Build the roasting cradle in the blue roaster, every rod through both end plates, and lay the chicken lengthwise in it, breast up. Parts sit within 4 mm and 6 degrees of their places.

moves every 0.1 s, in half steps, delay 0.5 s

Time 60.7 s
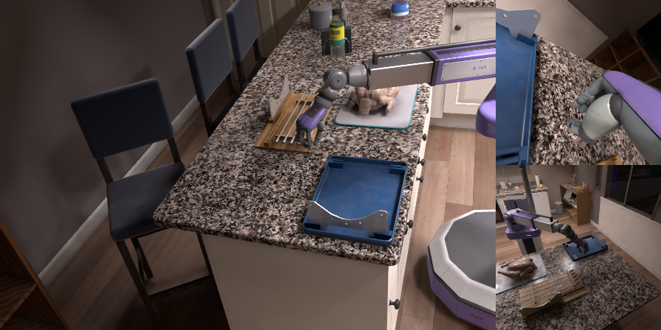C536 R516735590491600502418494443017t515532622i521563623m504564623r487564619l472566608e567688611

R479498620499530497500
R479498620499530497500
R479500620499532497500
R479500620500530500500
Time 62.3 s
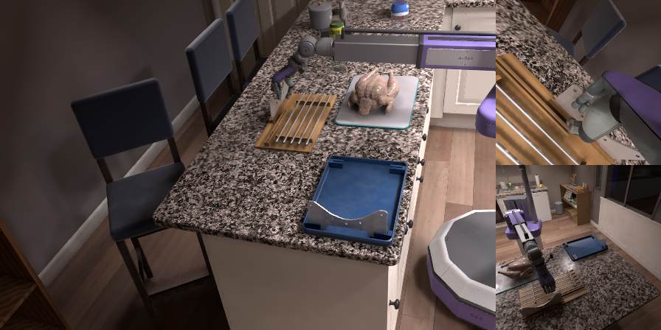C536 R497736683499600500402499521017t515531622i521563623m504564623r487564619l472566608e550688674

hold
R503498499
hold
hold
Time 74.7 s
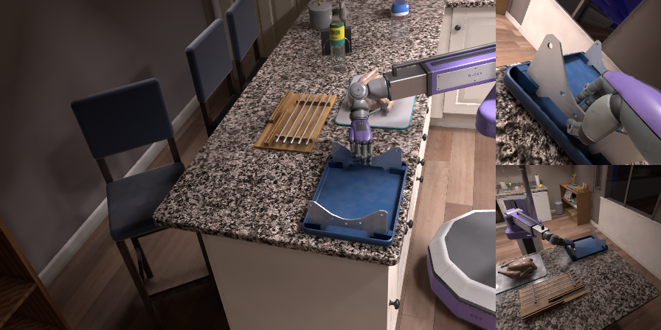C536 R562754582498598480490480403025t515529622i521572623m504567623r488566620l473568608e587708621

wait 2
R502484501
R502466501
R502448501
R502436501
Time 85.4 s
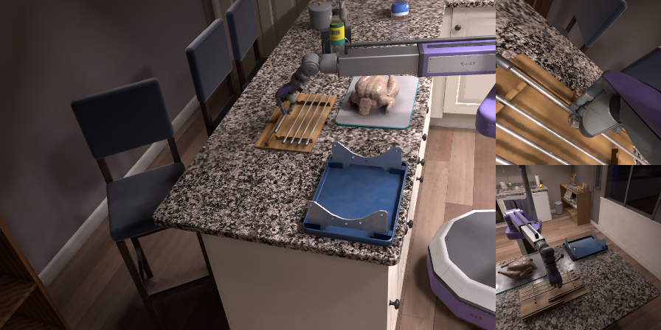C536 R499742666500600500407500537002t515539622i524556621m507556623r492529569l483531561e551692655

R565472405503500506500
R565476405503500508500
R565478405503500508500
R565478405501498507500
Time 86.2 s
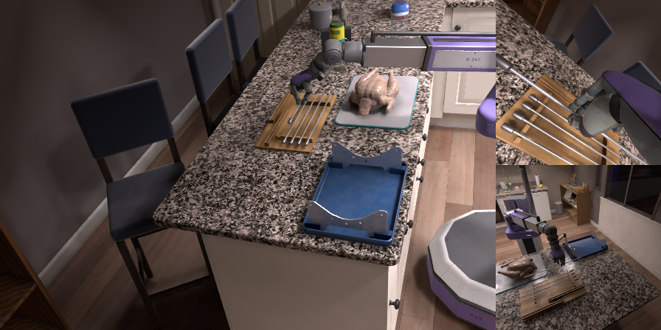C536 R517722639492600503408491537002t515539622i524556621m507556623r492529568l483531561e573679630

R565480405501498507500
R561480408502498505500
R557480415502498505500
R546482432502500505500
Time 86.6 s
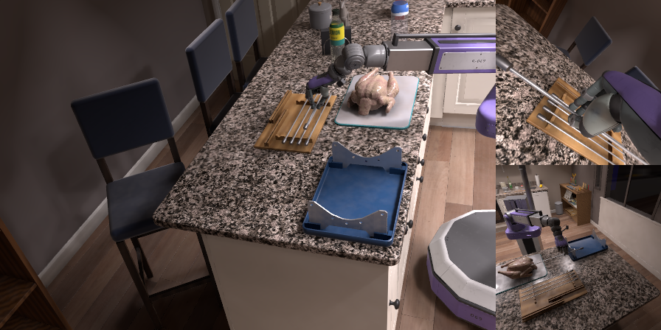C536 R529719621487599505408486537002t515539622i524556621m507556623r492529568l483531561e587677614

R534488452
R519494476
hold
hold
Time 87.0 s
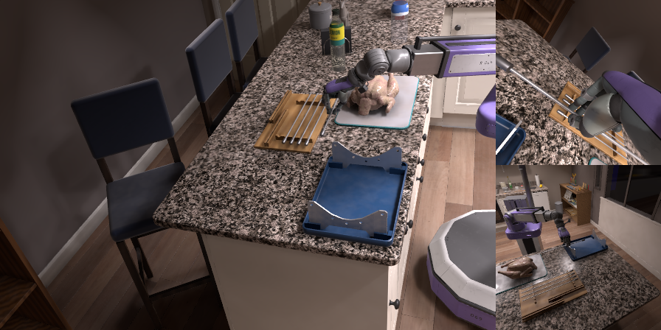C536 R539715605483598507408481536002t515539622i524556621m507556623r492529568l483531561e597676603

Rt502508497m499496499
hold
hold
hold
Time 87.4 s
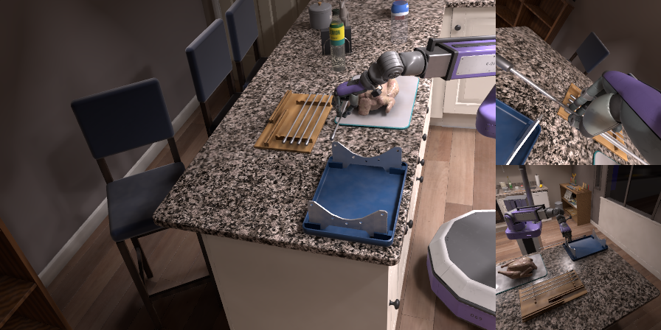C536 R545714596481598507409479536002t515539622i524556621m507556623r492529568l483531561e605676594

R501498503
hold
R501498503
hold
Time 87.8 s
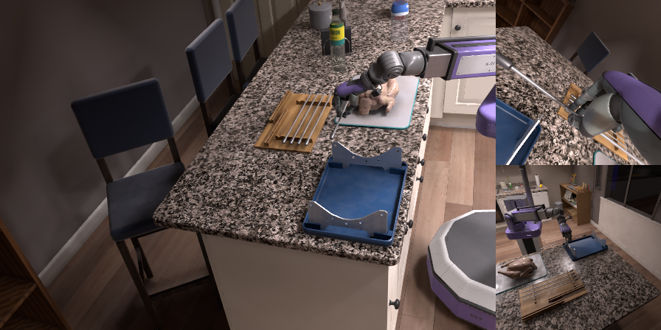C536 R545714597481598507409479536002t516539622i524556621m506556623r492529568l483531561e605676594

hold
B499502500
B495507500
B490515500
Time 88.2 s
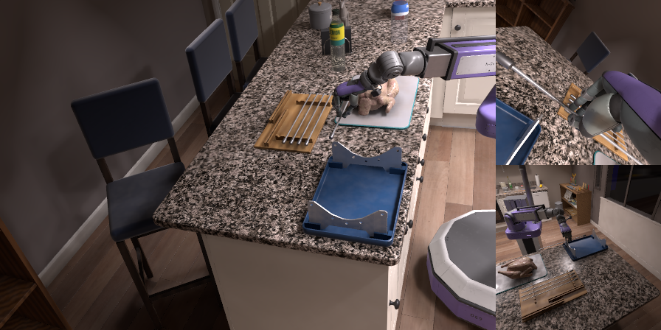C536 R545714597481598507409480536002t516539622i524556621m506556623r492529568l483531561e605676595

B485523500
R501498498502500501500 B480530499
B476536499
B471542499
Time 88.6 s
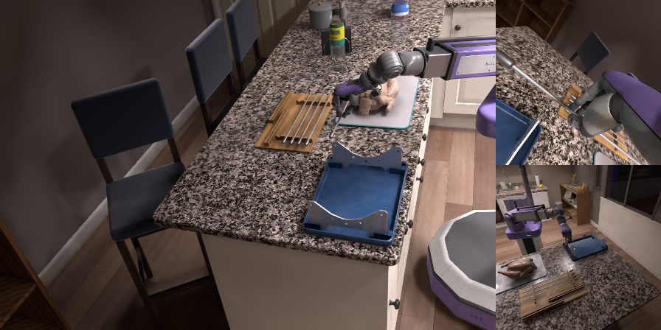C536 R544714597481598507409480536002t516539622i524556621m506556623r492529568l483531561e604676594

B469546500
B467548500
Rt500508497 B467550499
B467549499
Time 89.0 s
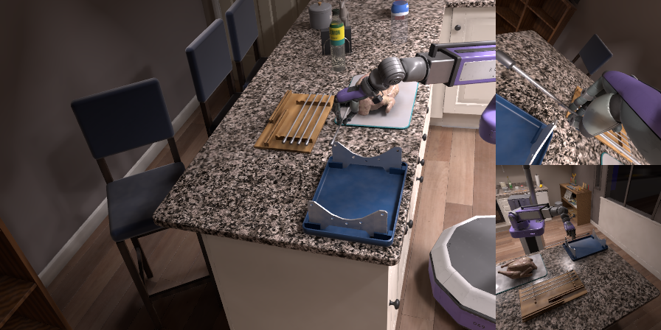C536 R543714583481598508409479536002t516539622i524556621m506556623r492529568l483531561e603676580

B468548499
B469545500
B472542500
B475537500
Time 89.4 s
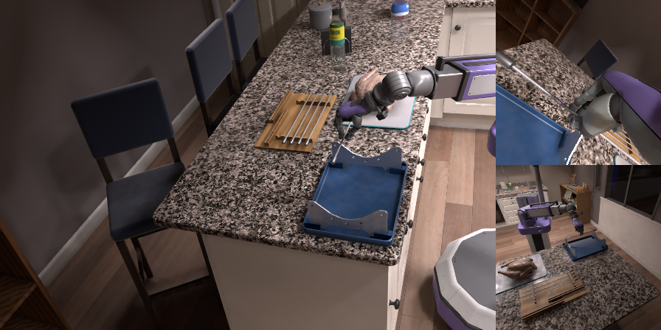C536 R541714559481598508409479536002t516539622i524556621m506556623r492529568l483531561e601676557

B480530499
B485522499
B490515500
hold
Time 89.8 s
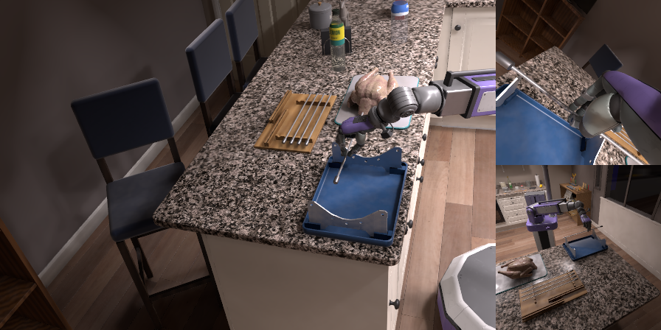C536 R540714537481598508409479536002t515539622i524556621m506556623r492529568l483531561e600676534

hold
hold
hold
hold
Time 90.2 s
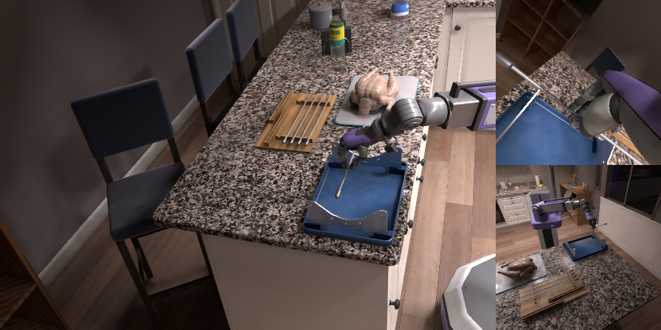C536 R539714526481598508409479536002t515539622i524556621m506556623r492529568l483531561e599676524

hold
hold
R497502485
R487506464
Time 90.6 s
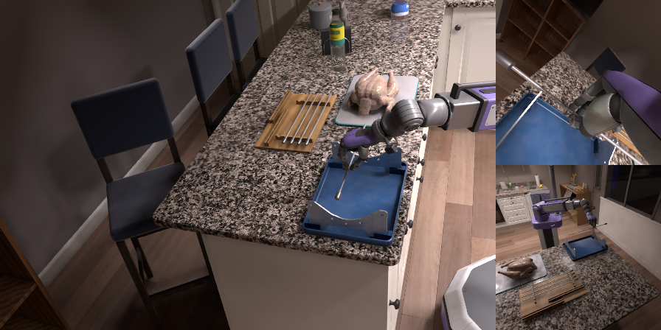C536 R539714525481598508409479536002t515539622i524556621m506556623r492529568l483531561e599676522

R477512436
R467514416
R462518399
R460520394503500499500
R461522392
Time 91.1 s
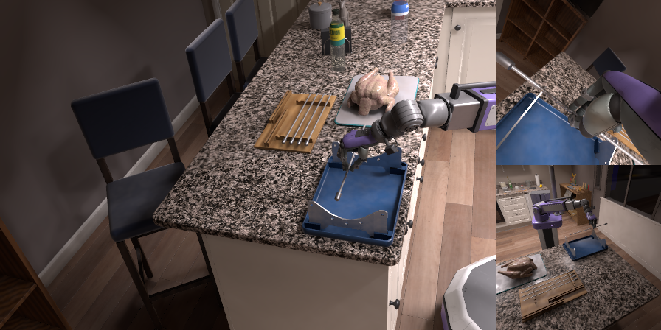C536 R538714524481598508409479536002t515539622i524556621m506556623r492529568l483531561e598676521

R461520392
R461520392500498500500
R460520394
R460520394
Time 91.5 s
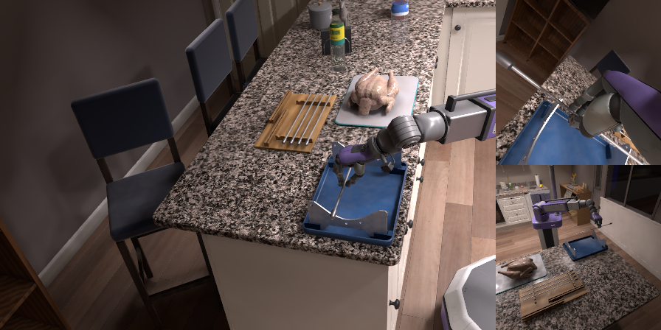C536 R532717509481598508409479536002t515539622i524556621m506556623r492529568l483531561e592678508

R458520393
R459520391
R460520394500500500500
R462530399
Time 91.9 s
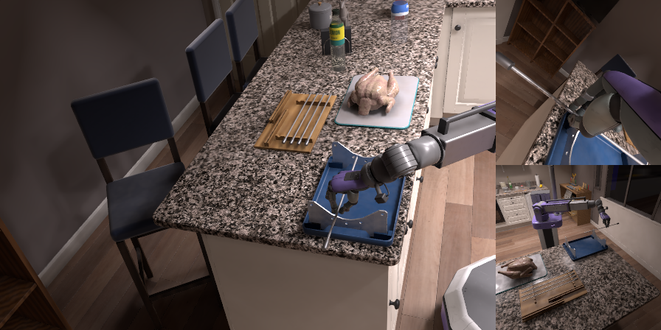C536 R524722487481598510409479536002t515539622i524556621m506556623r492529568l483531561e583682488

R467540411502498501500
R477556439
R491568470
R501578498498500499500
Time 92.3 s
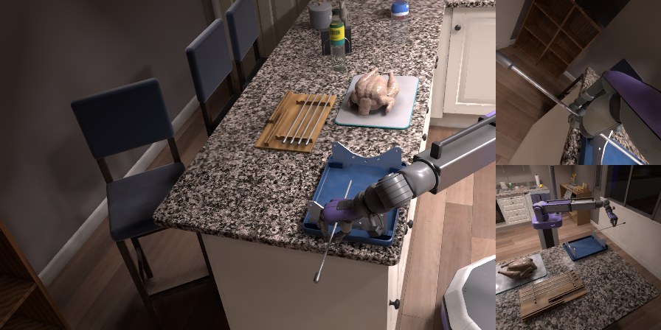C536 R516726466482598510409479536002t515539622i524556621m506556623r492529568l483531561e574685469

R505578512
R505564516
R505550512
R503526506
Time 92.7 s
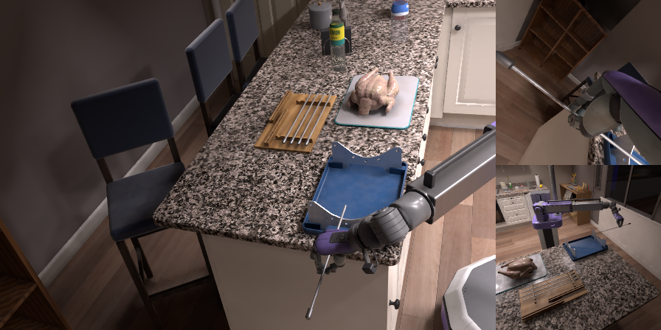C536 R510734449481598511409479535002t515539622i524556621m506556623r492529568l483531561e566692452

R503510504
hold
hold
R501496507
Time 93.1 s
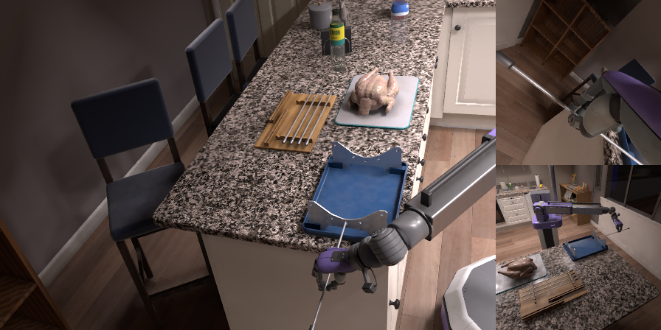C536 R510750449482598511409479535002t515539622i524556621m506556623r492529568l483531561e566705453

R501498512
R504498518
R508498520
hold
